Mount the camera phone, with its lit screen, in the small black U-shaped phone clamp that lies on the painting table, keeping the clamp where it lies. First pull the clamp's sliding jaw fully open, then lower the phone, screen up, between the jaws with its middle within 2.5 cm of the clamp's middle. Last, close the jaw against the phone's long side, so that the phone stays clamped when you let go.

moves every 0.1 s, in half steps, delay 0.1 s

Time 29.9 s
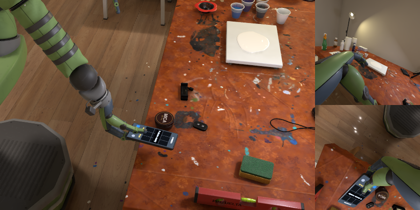C543 R496711452590542489459591512004t514530647i524548644m507551645e396593476 L481680592563560450427524436118t515527641i523390644m506390644e373577614

R555490635512484503500
R555494635512484503500
R555496635512484503500
R555496635512484501500
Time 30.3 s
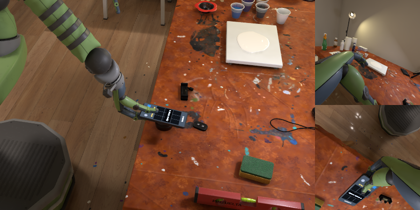C543 R505709473590544499457589514004t514530647i524548644m507551645e398598489 L481680592563560450427524436118t515527641i523390644m506390644e373577614

R555496635512484501500t508540492i493476487
R555496635512484501500
R553498632512484503500
R552498630512486503500
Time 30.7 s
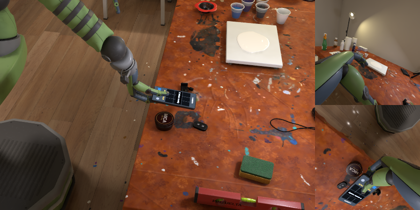C543 R513709491589544508455588516004t515530647i524548644m507550645e401603495 L481680592563560450427524436118t515527641i523390644m506390644e373577614

R549498623510488502500
R545496616508490500500
R540496601
R533498585
